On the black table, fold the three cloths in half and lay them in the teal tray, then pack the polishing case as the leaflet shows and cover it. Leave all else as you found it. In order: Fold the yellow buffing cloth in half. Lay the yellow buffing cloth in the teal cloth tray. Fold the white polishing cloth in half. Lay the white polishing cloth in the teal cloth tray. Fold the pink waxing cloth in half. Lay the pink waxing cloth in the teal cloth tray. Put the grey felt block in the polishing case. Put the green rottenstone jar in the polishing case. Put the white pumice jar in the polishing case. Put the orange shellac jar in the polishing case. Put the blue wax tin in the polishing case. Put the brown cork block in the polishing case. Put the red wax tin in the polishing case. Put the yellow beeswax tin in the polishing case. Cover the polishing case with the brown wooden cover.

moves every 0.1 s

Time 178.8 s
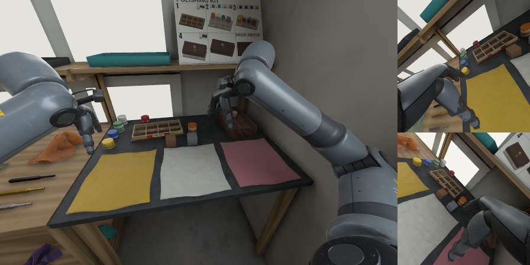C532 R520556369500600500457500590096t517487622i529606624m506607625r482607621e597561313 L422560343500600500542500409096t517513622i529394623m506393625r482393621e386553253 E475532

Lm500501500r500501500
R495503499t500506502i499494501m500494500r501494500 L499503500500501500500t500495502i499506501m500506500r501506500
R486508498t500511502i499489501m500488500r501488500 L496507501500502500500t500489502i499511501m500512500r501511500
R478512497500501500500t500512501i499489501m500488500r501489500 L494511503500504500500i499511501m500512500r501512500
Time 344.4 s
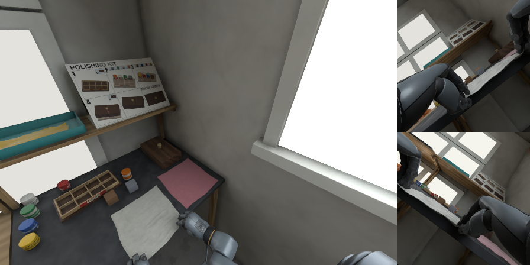C532 R479673341437564544447423536000t515539625i524549624m506550625r487547621e578623254 L447673307456565562538576447004t517474623i524452624m506454624r487452621e414619217 E475532

Lt500494500m500499500
Lt500493500
Lt500494500
Lt500494500
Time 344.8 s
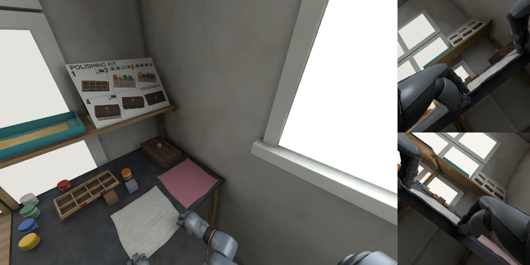C532 R479673341437564544447423536000t515539625i524549624m506550625r487547621e578623254 L447673308456565562538576447000t517468624i524452624m506452625r487452621e414619217 E475532

Lt500494500
Lt500493500
Lt500492500
Lt501490498i500504499m500503499
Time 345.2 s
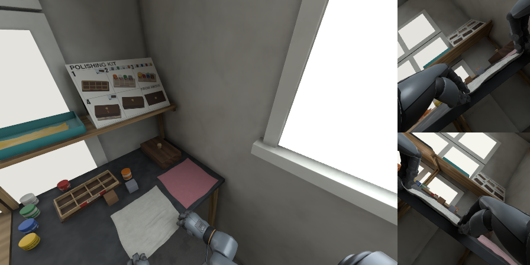C532 R479673341437564544447423536000t515539625i524549624m506550625r487547621e578623254 L447673307456565562538576447000t516465625i524450625m506451625r487452621e414619217 E475532

Lt502479493i499511496m500506497
Lt504470487i499518492m500509495
Lt504467485i499518491m500510494
hold
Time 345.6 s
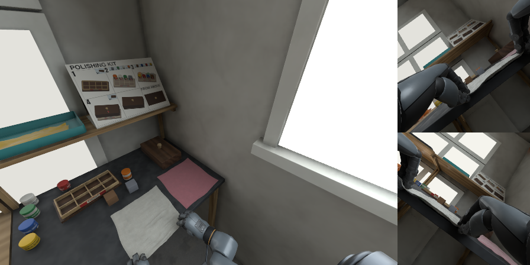C532 R479673341437564544447423536000t515539625i524549624m506550625r487547621e578623254 L447673307456565562538576447000t516464625i524450625m506452625r487452621e414619217 E475532

hold
Lt505471487i499517492m500509495
Lt504473489i499516493m500508496
R501498500 L500498500t505472488i499517493
R501495500499500499500 L500495500t505470487m500509495
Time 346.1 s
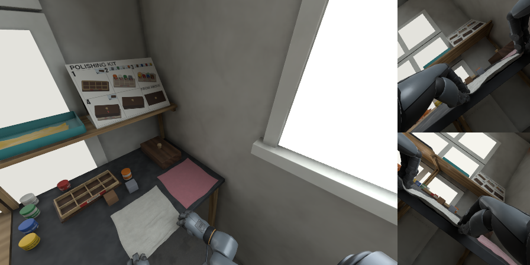C532 R480672341437564544447423537000t515539625i524549624m506550625r487547621e578622254 L447672307456565562538576447000t515464624i524452624m506452625r487452621e414619217 E475532

R501492499499500498500 L501492500499501500500i499517492
R501491499499500498500 L501491500t505468486
R502491499499500498500 L501490499499500499500i499517492e494496501
R502490499498500498500 L502490499498500499500
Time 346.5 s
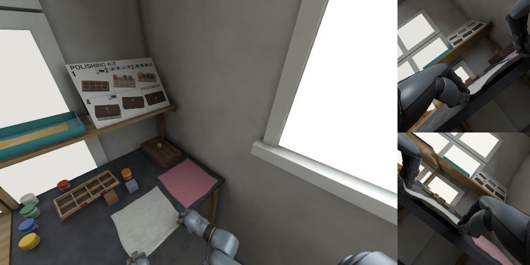C532 R480668340439567542445426538000t515539625i524549624m506550625r487547621e580622253 L448668307457566561538575446000t515464624i524452624m506452625r487452621e412618217 E475532

R502489499 L502490499498500499500
R502489498499500498500 L502490499498500499500
R502489497499500498500 L502489498498500499500
R502488497498500498500 L503488497498500499500
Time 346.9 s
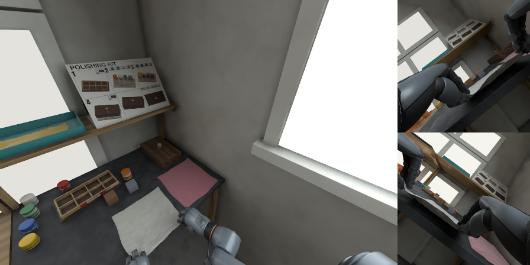C532 R481664339441569541443428540000t515539625i524549624m506550625r487547621e583620251 L449664307458569559539572443000t514463624i524452624m506452625r487452621e410617216 E475532

R503488497498500498500 L503488497498500498500
R504488497499500498500 L503488497498500498500
R504488497499500498500 L503488496498500499500
R503487497498500497500 L504487496498500499500
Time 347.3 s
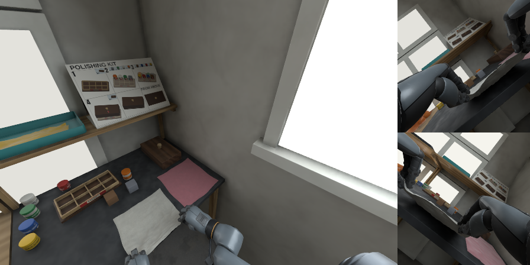C532 R483659338443572539441431541000t515539624i524549624m506550625r487547621e586619250 L450659305460572557541570441000t514463624i524452624m506452625r487452621e409616214 E475532

R503487496498500497500 L504487496498500498500
R504487496499500498500 L504487496498499498500
R505486496499500498500 L504487495497499498500e497498500
R505486496498500498500 L505486495497500499500
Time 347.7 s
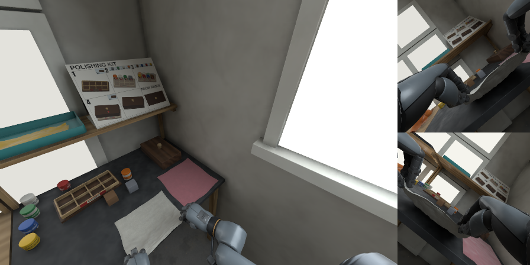C532 R485653336446575538438434543000t515539624i524549624m506550625r487547621e589617248 L452653303462575554543566438000t514463624i524452624m506452625r487452621e408616213 E475532

R505486495498500498500 L505486495498500499500
R504485495498500498500 L505485495498500498500
R505484494499500497500 L506484494498500498500
R507483494499500497500 L507483494498500499500
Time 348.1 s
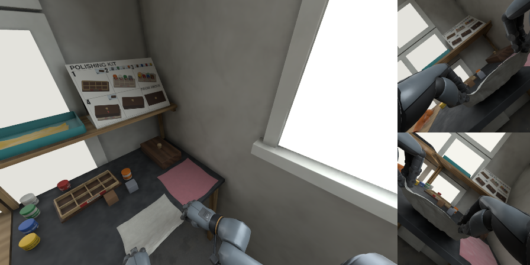C532 R487647333449578536436438544000t515539624i524549624m506550626r487547621e592614247 L455647300464578551545563436000t514463624i524452624m506452625r487452621e408616212 E475532

R507482493498500498500 L507482493498500499500
R507482493 L507482493498500499500
R507483493499500498500 L507483493498500499500
R506484494499500497500 L507485494498500498500e502501502
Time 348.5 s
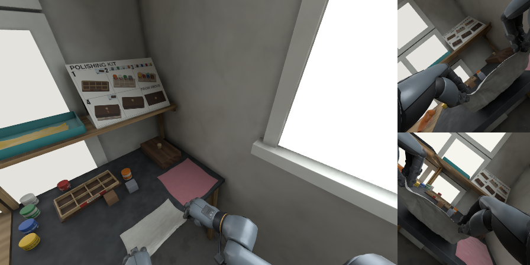C532 R490639330451580534434441546000t515539624i524549624m506550626r487547621e597610246 L458639297465580549546560434000t514463624i524452624m506452625r487452621e408616211 E475532

R505487495498500497500 L505488495498500498500
R504491497498500498500 L504490497497500498500
R501496499498500497500 L502495499497500498500
R499500501498500496500 L499501501497500498500
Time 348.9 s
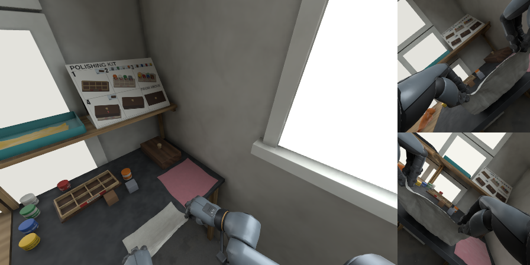C532 R491636329455583532431445547000t515539624i524549624m506550626r487547621e599608246 L459636296468583546548556432000t514463624i524452624m506452625r487452621e409617212 E475532

R496505504497500496500 L496506503496500497500
R493511506496500496500 L493510506495500497500
R492514508496500495500 L491514508495500497500
R491516510496500494500 L490516510494500496500
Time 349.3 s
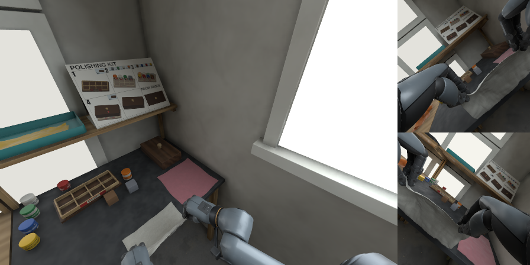C532 R489641331461588527428452550000t515540624i524549625m506550626r487547621e597611252 L456641299472587540550549428000t514463624i524452624m506451625r487452621e408616211 E475532

R490515510496500494500 L490515509494499496500
R490514510496500494500 L490513509495499496500
R491512509497500494500 L490512509495500496500e494496503
R491510509497500495500 L490510509494500496500
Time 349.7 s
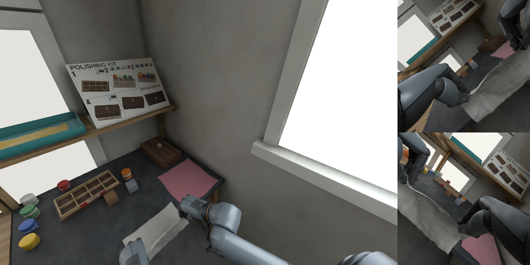C532 R485647335469592522424462553000t515540624i524549625m506550626r487547621e592614260 L452647303477592532553539425000t514463624i524452624m506451625r487452621e407615211 E475532

R491509509496500495500 L490508509494500496500
R491508510496500494500 L490508509495500496500
R491507510496500494500 L490508510495500496500
R490507510496500495500 L490507510495500496500
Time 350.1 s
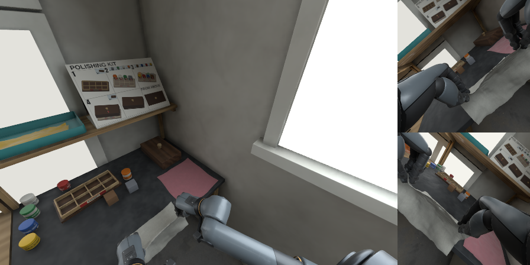C532 R481651339476596516421471555000t515540624i524549625m506550626r487547621e588616269 L448651307483595524555530422000t514463624i524452624m506451625r487452621e405614212 E475532

R490507510497500495500 L490507509495500496500
R490507510497500494500 L490507509494500497500
R491507509496500494500 L490507509494500497500
R492507509496500495500 L490507509495500496500
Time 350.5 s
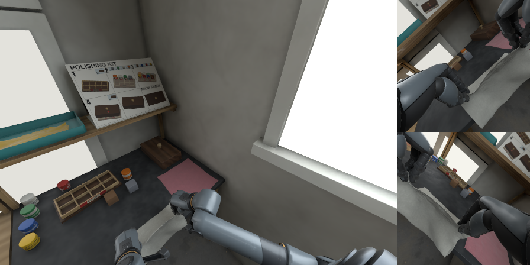C532 R477654343484598511419481556000t515540624i524549625m506550626r487547621e582618277 L445654311488598516556520420000t514463624i524452624m506451625r487452621e404613214 E475532

R492507509497500495500 L491507509495500496500e495496506
R492507509497500495500 L491506508495500497500
R492507508497500495500 L491506508495500497500
R492506508497500495500 L491506508495500497500
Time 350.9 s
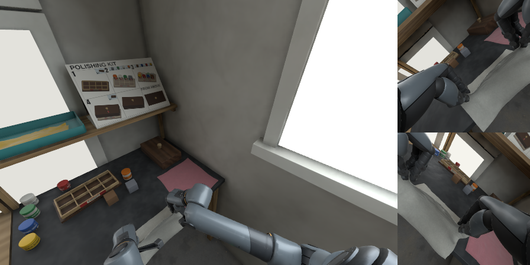C532 R473657346491599506418489557000t515540624i524550625m506550626r487547621e576618284 L441657314494599509557511419000t514463624i524452624m506451625r487452621e403612217 E475532

R492506508497500495500 L492506507495500497500
R493506508497500495500 L492506507495500496500
R494506508497500495500 L492505507496500497500
R494505507497500496500 L493505507496500497500
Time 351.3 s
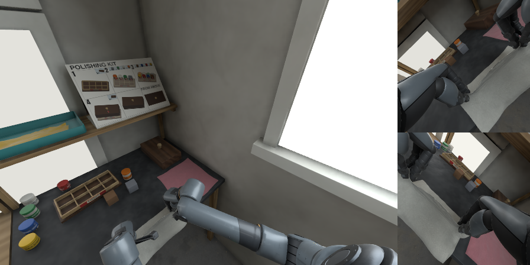C532 R470659350498600501418498557000t515540624i524550625m506550626r487547621e570617289 L438659317499600503558503418000t514463624i524452624m506451625r487452621e403611219 E475532

R494505507497500496500 L493505506496500497500
R494505506497500496500 L494505505496500497500
R495504506498500496500 L494505505496500498500
R495504506498500496500 L494504505496500498500
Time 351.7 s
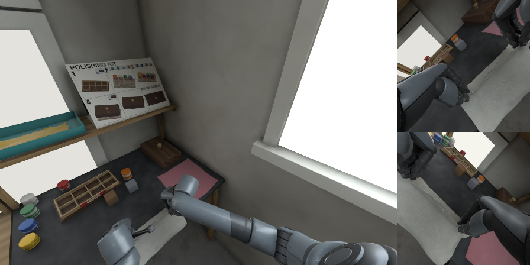C532 R468661352504600497418505557000t515540624i524550625m506550626r487547621e564617294 L436661320503600497557496418000t514463624i524452624m506451625r487452621e402611222 E475532

R497503504 L495503504
R499501502499500499500
L499500499499500500500m500510494
hold
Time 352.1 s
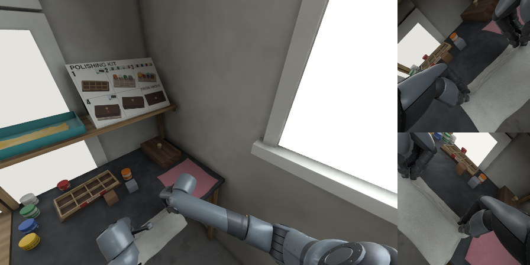C532 R467662353506600495418507557000t515540624i524550625m506550626r487547621e562616296 L435662320504600495558493419000t514463624i524452624m506451625r487452621e402610223 E475532

L500500499
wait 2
R500502501500500499500 L499501500499500500500
R499504502499500497500 L497503501498500499500
R498505503498500496500 L496505503496500498500
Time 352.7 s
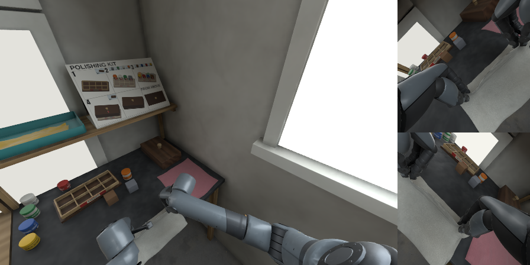C532 R467663353508600495418509557000t515540624i524550625m506550626r487547621e561616297 L435662321505600493557492419000t514463624i524452624m506451625r487452621e402610223 E475532

R497506504497500495500 L496507504495500497500
R496508505496500495500 L495507504494500496500
R495508505496500494500 L495508504494500496500e498496510
R496508505496500494500 L495508505494500496500
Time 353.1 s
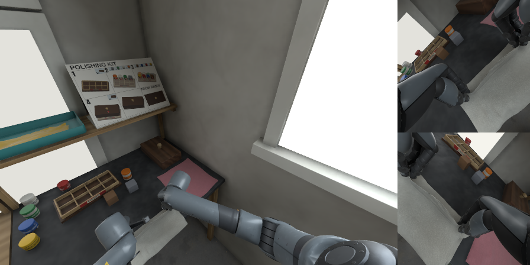C532 R465666354515598489419519556000t515541624i524550625m506550626r487547621e555614300 L433665322511598485557482420000t514463624i524452624m506451625r487452621e402610227 E475532

R496508505496499494500 L495508505494500496500
R496508504496499494500 L495507504494500496500
R496507504497500494500 L496507504494500497500
R496506503497500495500 L496506503494500497500
